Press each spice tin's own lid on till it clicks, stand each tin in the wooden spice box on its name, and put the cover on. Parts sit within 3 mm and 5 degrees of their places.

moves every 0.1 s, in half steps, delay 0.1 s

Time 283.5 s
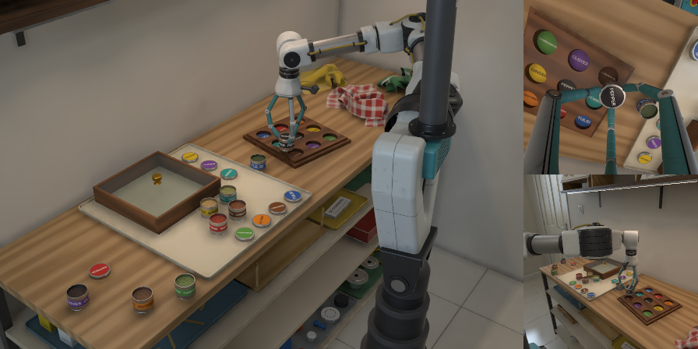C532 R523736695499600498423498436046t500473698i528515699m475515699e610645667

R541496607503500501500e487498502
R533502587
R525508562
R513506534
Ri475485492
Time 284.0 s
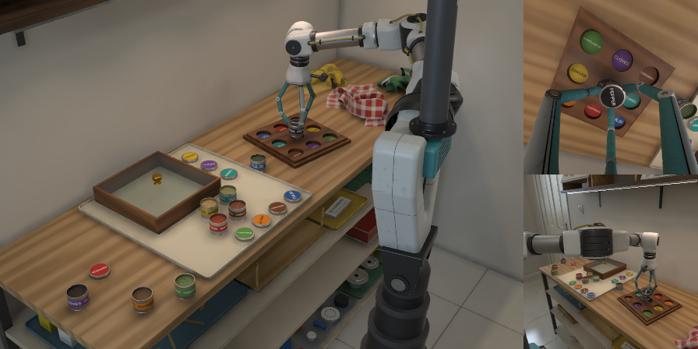C532 R531737715499600498423498436046t500473698i528515699m475515699e608645667

hold
hold
hold
R503500496
R503506496
R503512496
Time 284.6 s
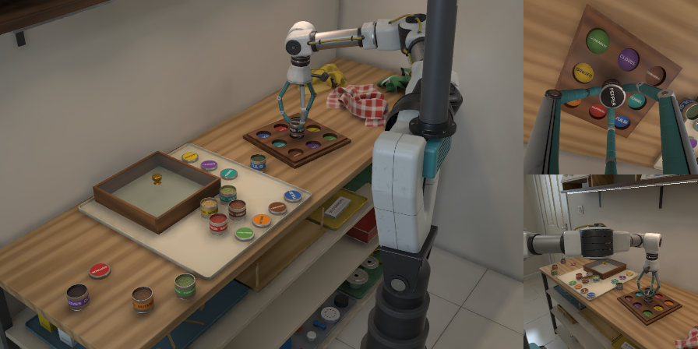C532 R531738717499600499423498436046t500473698i529515699m475515699e608645667

R501516497
R501518497
R500516496
R500510496
hold
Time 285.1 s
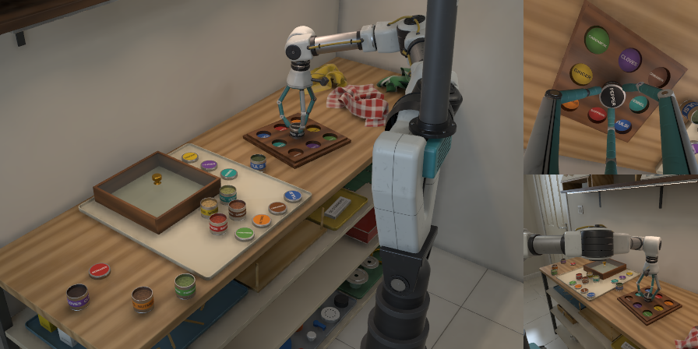C532 R531742717499600499423498436046t500473698i529515699m475515699e607646667

R501498497
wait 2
Rt500509498i487493497m512493497
R501494497t500499500i499500500m500499500
R501492497i501500500m499500500
R502488495t500499500i501501500m499501500
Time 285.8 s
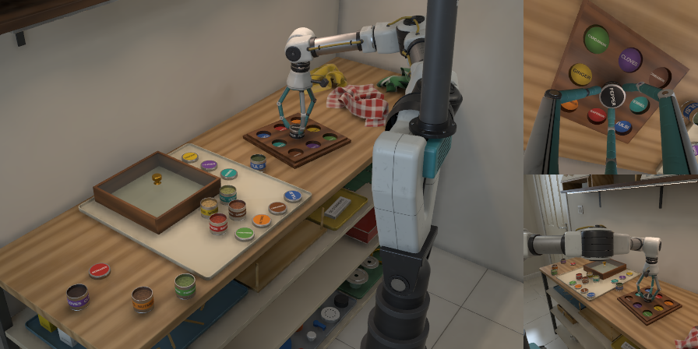C532 R531742717499600499423498436049t500471698i530515700m474516699e607646667

R499474485t500499500i502501500m499501500
R497460468501502502500t500498500i502501500m498501500
R491456437500506500500t500490501i506504500m492504500
R485460409500508500500t500489501i505504500
R480472387500510500500i503503500m494503500
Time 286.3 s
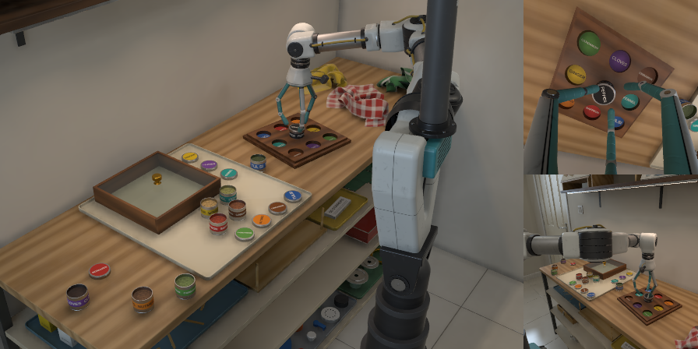C532 R530736710498600499422498438061t500465699i534518699m469519699e610646667

R479482376500510500500
R479492371499510498500t500499500i500501500
R478496370499510498500m499500500
R478498372499510498500
R478498372500512500500
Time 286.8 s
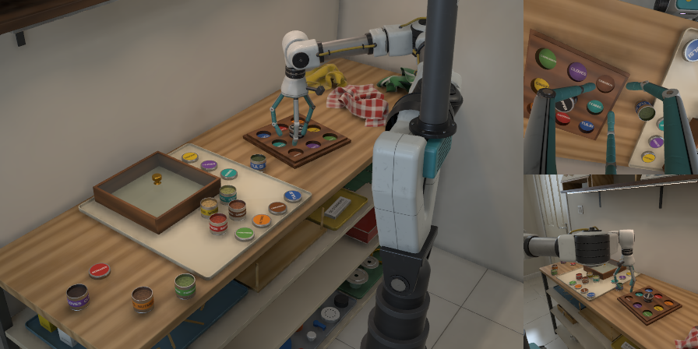C532 R525734684499600500417499444069t500459699i536520699m465521699e615647666

R478498372498512501500
R477496370498510501500
R477496370498510501500
R479498371499510498500
R479500371499510498500
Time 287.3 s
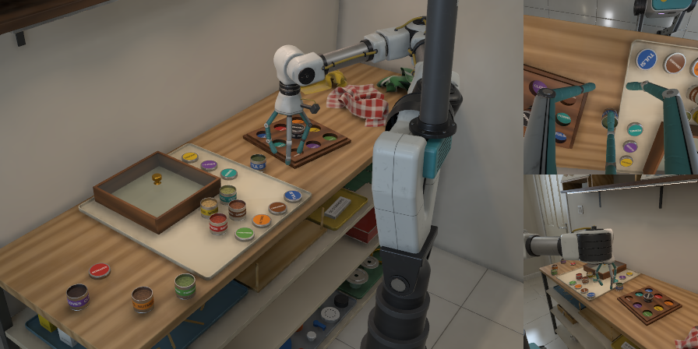C532 R520734656499600500413499451069t500459699i536520699m465521699e612647667

R478504372500510500500
R478512372498512501500
R479520376498512501500e420456501
R479532385498510501500
R483544401500508500500
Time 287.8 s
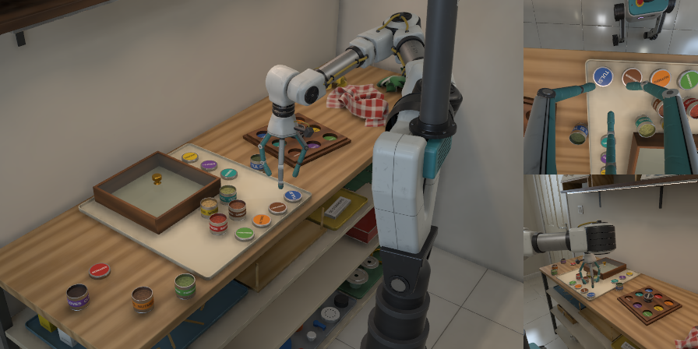C532 R515737628500600500409500459069t500459699i536520699m464521699e597644668

R490552427
R496550457
R499534480498502501500
hold
hold
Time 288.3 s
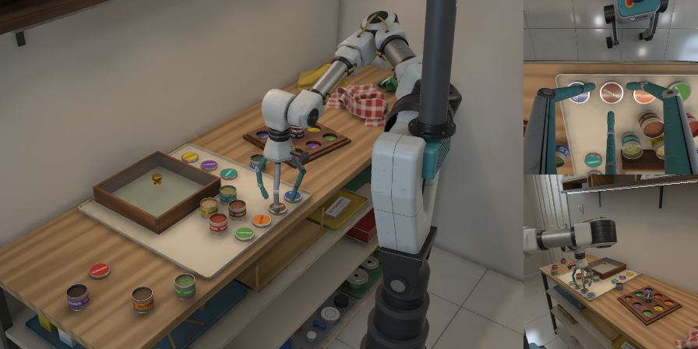C532 R513747616500600500408500462069t500459699i536520699m464521699e583644667

hold
R502512499t500502500i498499500m502499500
R502524499t500505500i496498500m504497500
R501526497i496498500
R501518497t500505500i496498500m504497500
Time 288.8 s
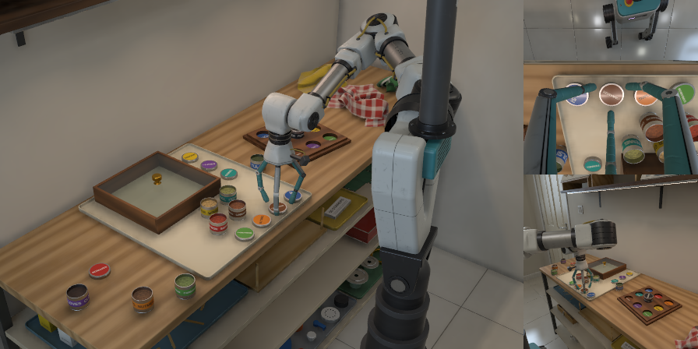C532 R513750616500600500408500462063t500463699i533519699m467519699e583645667

Rt500505500i496498500m504498500
Ri496498500m504498500
Rt500504500i496497500m504498500
Rt500504500i496497500m504498500
Rt500504500i496497500m504498500
R499496498t500502499i496498499
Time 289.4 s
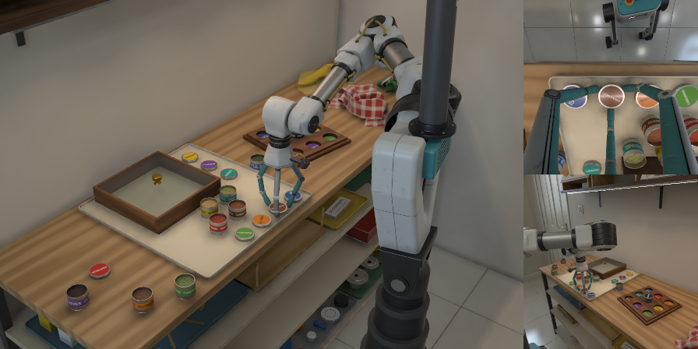C532 R513751616500600500408500462050t500470699i528516700m473516700e582646667

R495478498t500508498i488493497m511493497
R487456497499500498500t500515496i480489494m519488494e499472498
R461434495498500496500t500516496i479488494m521487493
R434428493497500495500t500516496
R406438492495500494500
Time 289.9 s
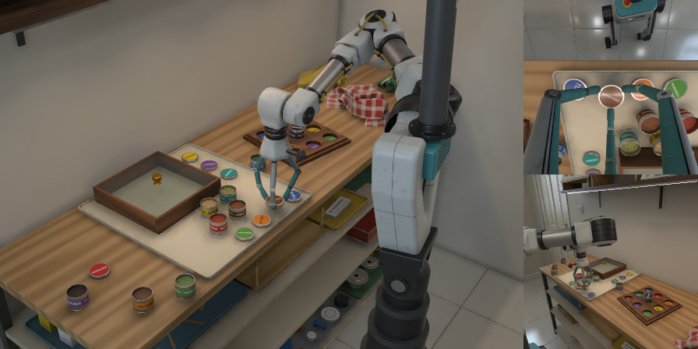C532 R507742616501600499408501462047t500471699i526515699m474515699e578640665

R390454491495500494500
R385472489492500493500
R387486490493500495500e406492465
R410500492494500496500
R436508492496500497500
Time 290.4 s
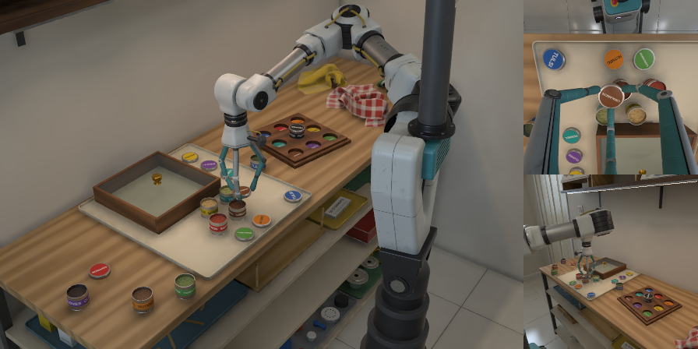C532 R486736614506600494408503462047t500471699i526515699m474515699e561637660

R466510495
hold
hold
hold
hold
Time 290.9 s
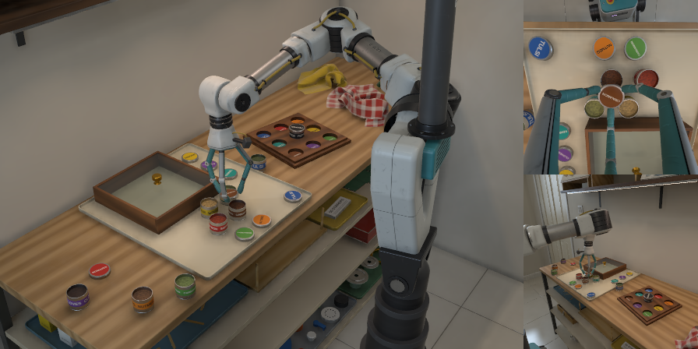C532 R479738613507599492408504462047t500471699i526515699m474515699e553638657

R515504486
R528512475502500499500
R532516470
R526514476
R517508485
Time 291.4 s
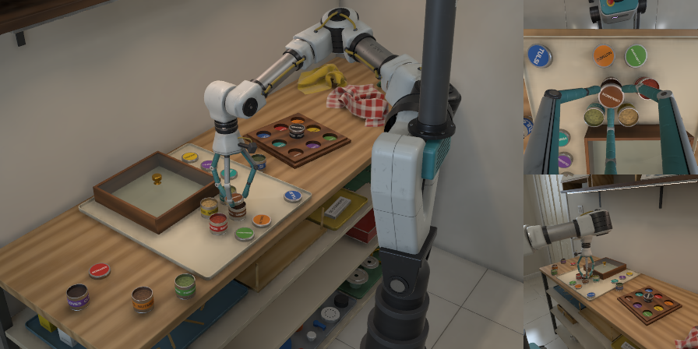C532 R483740610507599493408504462047t500471699i526515699m474515699e554638657

R511504490
R510502493504500503500
R509504491507500510500
R508506494511500512500
R507508492510500515500e514498506
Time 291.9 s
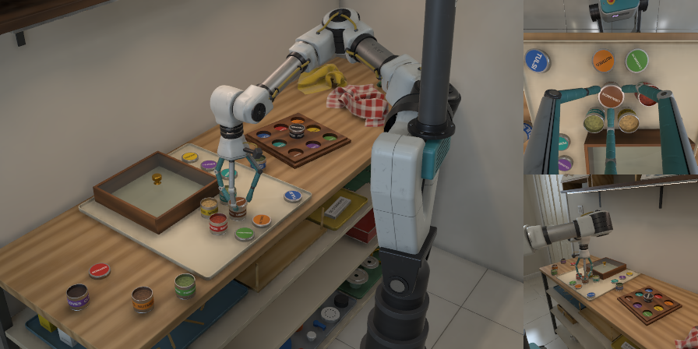C532 R485742608504600496408502462047t500471699i526515699m474515699e555639658

hold
hold
hold
hold
R501498497t500528491i464479486m536478485
R501502497t500545481i445468470m555467469
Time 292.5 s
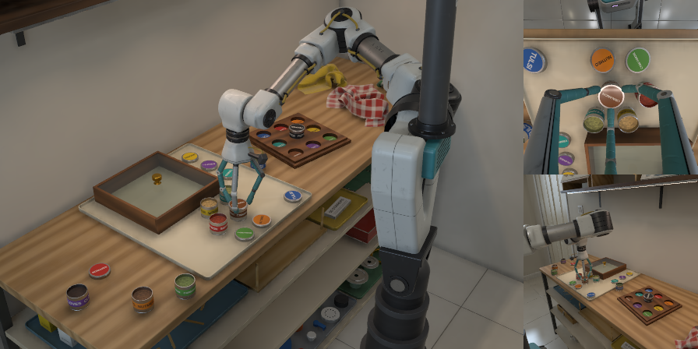C532 R486743608499600499408499462047t500471699i526515699m474515699e557638658

R501508497t500550478i440465464m561464463
R501512497m561463462
R501518497t500548479i440465464
R501522497
R502522499
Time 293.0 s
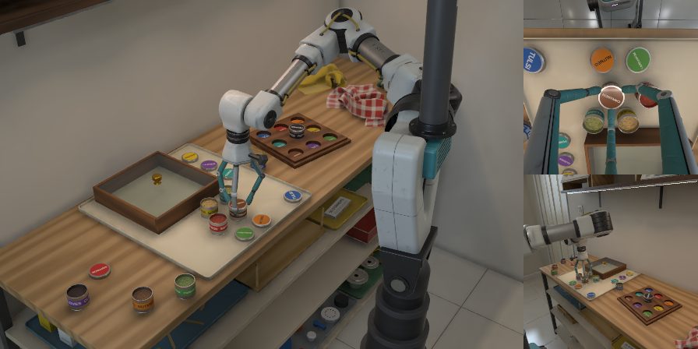C532 R485744608498600499408498462045t500473697i525515698m475516698e556639658

Rm560465464
hold
hold
R502500499t500543484i447470472m553469472
R504484500t500536489i456475480m544473480
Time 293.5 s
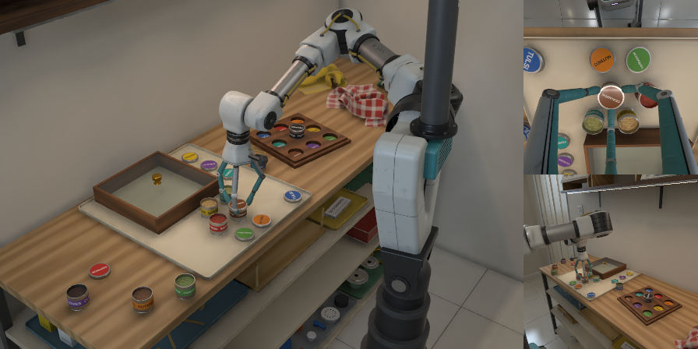C532 R485744608498600499408498462045t500472697i525514698m475515698e556640658

R510466511t500530491i462478484m538477484
R519454528t500526493i465481487m534478487
R534454559t500524494i468483488m531481488
R550466585t500523495i471484490m529482490e591488530
R561480606502500499500t500522495i473484490m528484490
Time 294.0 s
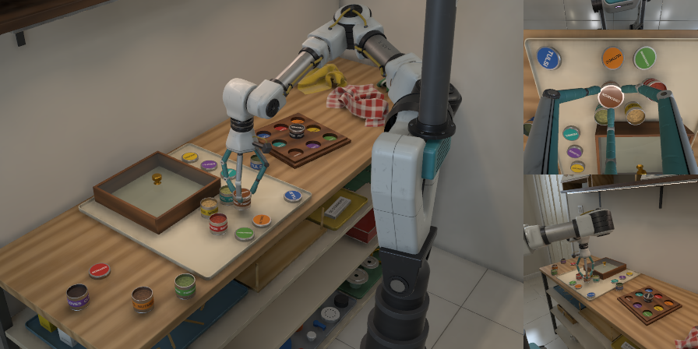C532 R489737615499600499408498462046t500471698i525515699m474515699e563637661

R564488613t500521495i474485491m527485491
R565496615t500520495i475485492
R563498616i475486492m526485491e606518518
R564498618t500519495i475486492e601518514
R566496617m525485492e598520506
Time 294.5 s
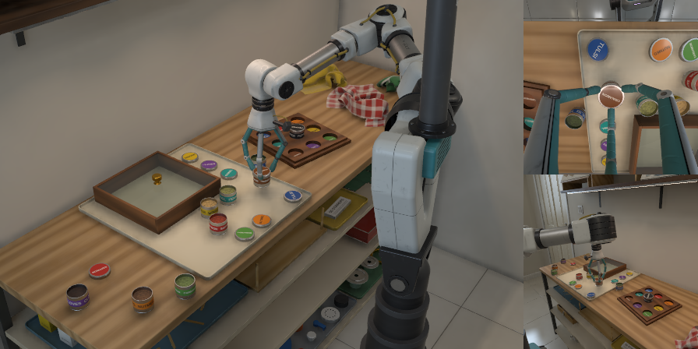C532 R503736641499600499408499462046t500471698i526514699m474516699e587639667

R565496615i476487492m524485492e591522503
R565496615e580522499
R563498616e574520496
R563498616e566520493
R564498613e557518493
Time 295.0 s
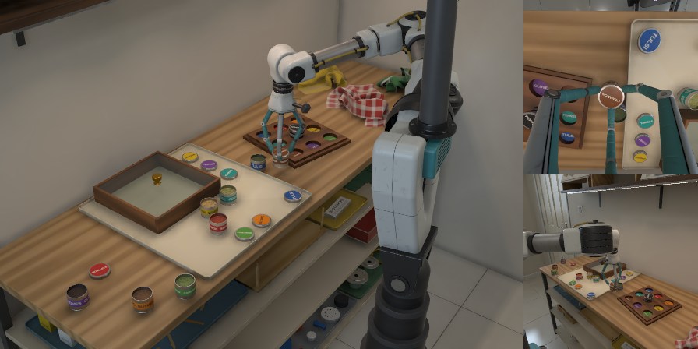C532 R517736668499600499408499462046t500471698i526515699m474516699e607643667

R561498606
R549502587
R537508564
R522506534
hold
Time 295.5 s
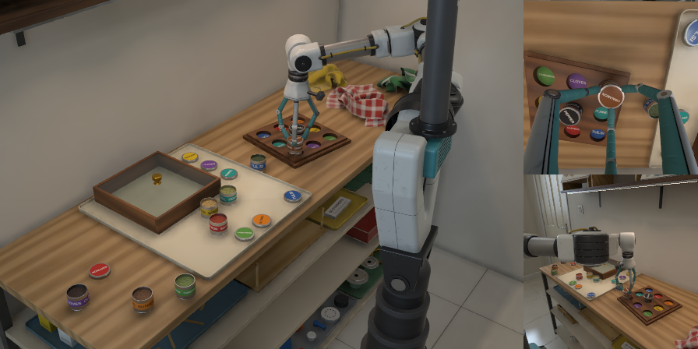C532 R529737689499600499408499462046t500471698i526515699m474516699e617647666

R503496501m524486492
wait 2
R498502496500500500500
R498506496
R498512496498500501500
R500516496
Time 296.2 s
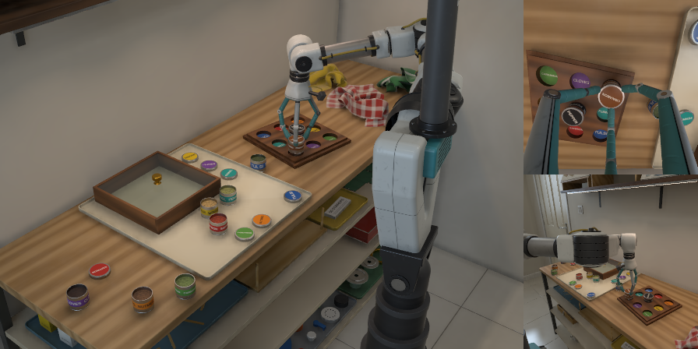C532 R529738689499600500408499462046t500471698i526515699m474516699e617647666

R501518497
R501518497
R501512497
hold
hold
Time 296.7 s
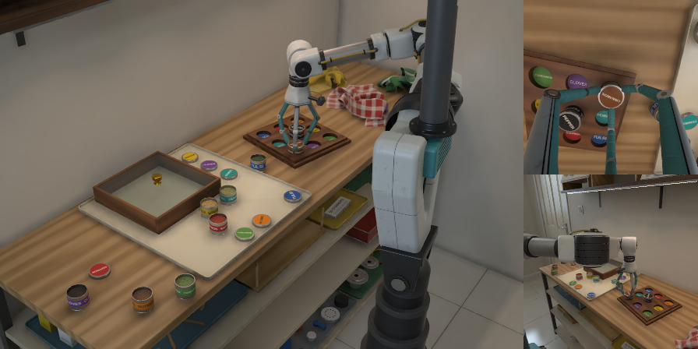C532 R529742689499600499408498462046t500471698i526515699m474516699e616648666

hold
R501496497t500509498i488493497m513493497
R501494497t500501500i500500501m500500501
R501492497t500499500i501500500m499500500
R500490496t500498500i501501500m499500500
R500476487t500498500i501501499m499501499
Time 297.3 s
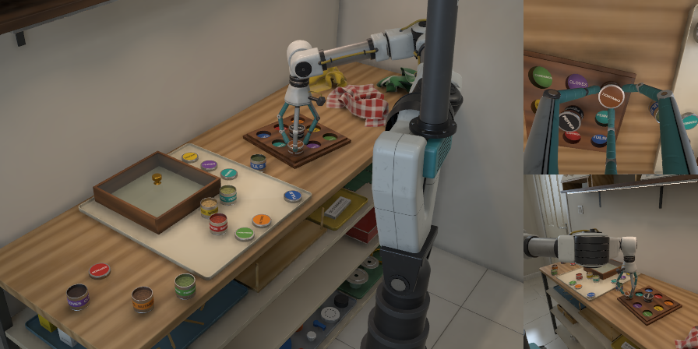C532 R529742689499600499408498462050t500470698i528516700m472517700e617648666

R499462471500502500500t500498500i502501500m498501500
R496460439500506500500t500497500i503502500m497502500
R493470407502510499500t500496500i503502500m497501500
R492484383501512497500t500496501m497501500e501496502
R489492373501512497500e495492503
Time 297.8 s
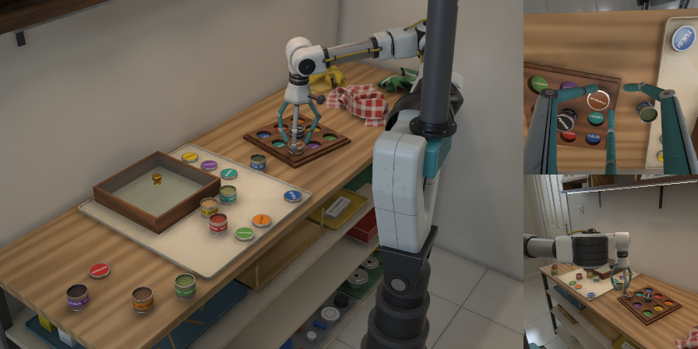C532 R528736675499600500406499466059t500464698i531518699m469519699e619647665

R489496369499512498500e487492502
R489500369500512500500i501500500e482494505
R491506368500512500500e473494505
R490514370500512500500e461494507
R489526378498512501500e452496507
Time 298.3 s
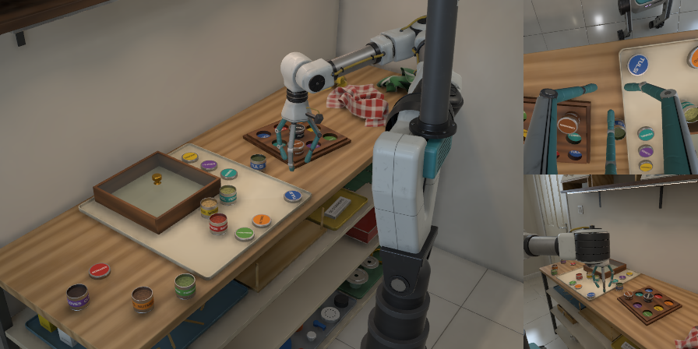C532 R525736649500600501403500475061t500463699i532518699m468519699e615646666

R492538392497510499500
R494546422498508501500
R498548452
R500532478
R502514490
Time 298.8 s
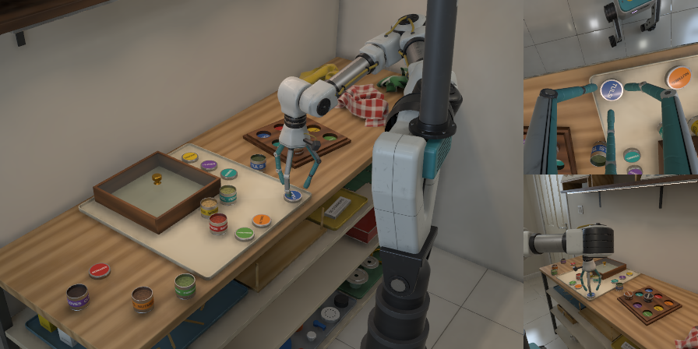C532 R524746631500600500402500481061t500463699i532518699m468519699e604646667

hold
hold
hold
R502512499
R502524499501500497500e501520502
R502526499
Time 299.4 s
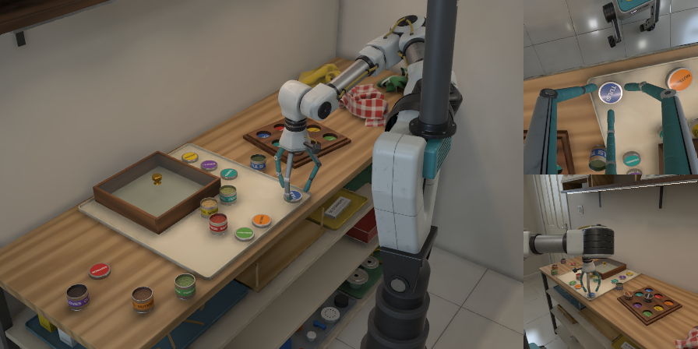C532 R524748630500600500402500481061t500463699i532518699m468519699e603648668

R501518497
R501508497
hold
hold
R501498497t500504500i496498500m504497500
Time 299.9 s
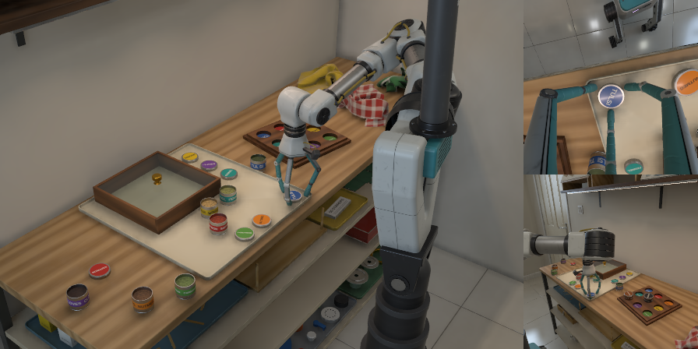C532 R524751630501600500402501481061t500463699i533518699m468519699e602649668

R501496497501500502500
R501498497t500505500i496498500
Rt500504500i496498500m504498500
R501500497t500504500i496498500m504498500
Rt500504500i496498500m504498500
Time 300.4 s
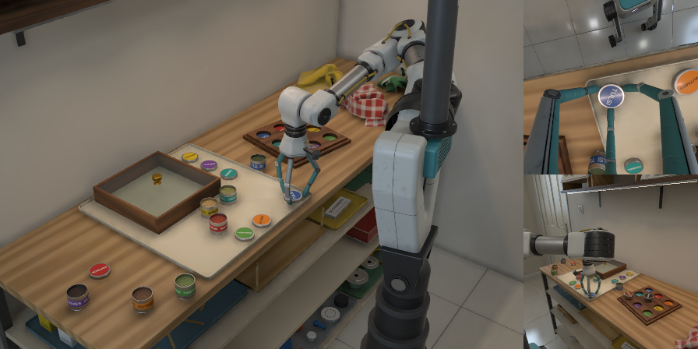C532 R524751631500600500402500481051t500469699i528516699m472516699e602650668

Rt500503499i495498499m505497499
R499496498t500509498i487493497m513493497
R497480504t500515496i479488494m520488494
R492458511499500498500t500516496i478488494m521488493
R479442533497500499500
R462438558496500497500
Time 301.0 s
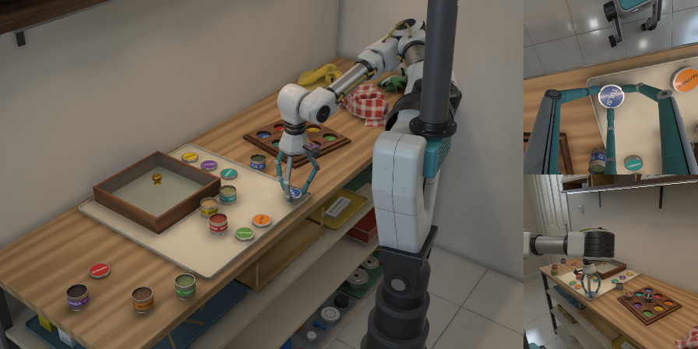C532 R524749632500600500402500481047t500471699i527515699m474515699e603649668

R449446580496500497500
R441458591495500496500
R437470597495500496500e462482501
R435480601496502497500e453480499
R434488603496500497500
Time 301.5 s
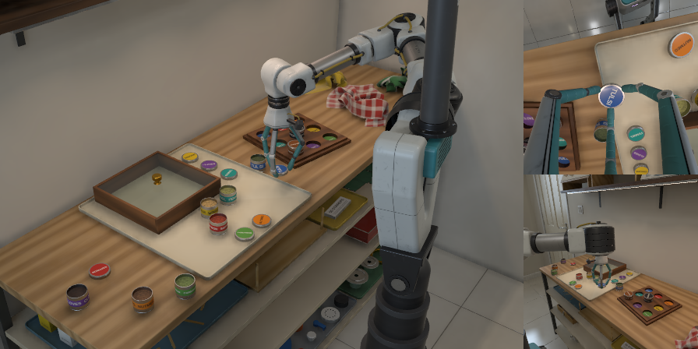C532 R513738648503600496402502481047t500471699i527515699m474515699e599644668

R435492602496500497500
R438496599496500497500
R443500590496500497500
R455506570497500499500
R467510550
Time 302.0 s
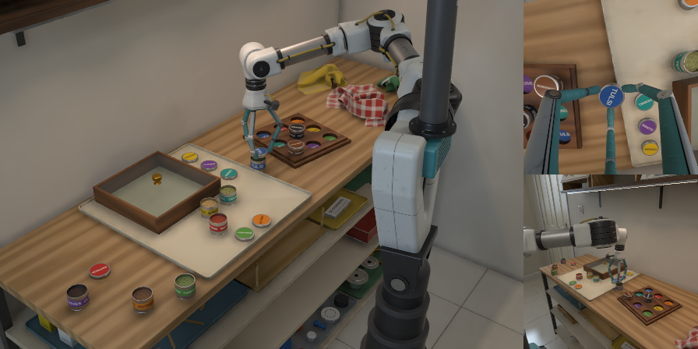C532 R498737673505600492402504481047t500471699i527515699m474515699e582643666

R482508527500500500500e470502495
hold
hold
hold
hold
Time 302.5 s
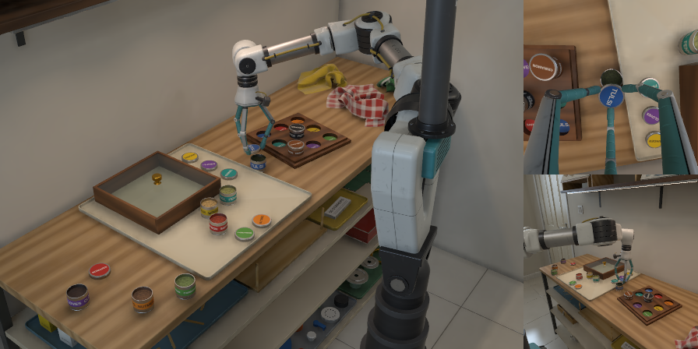C532 R494739678506599491402504481047t500471699i527515699m474515699e578643666

R512504485
R524512472497502499500
R528514468
R522512473
R513508482
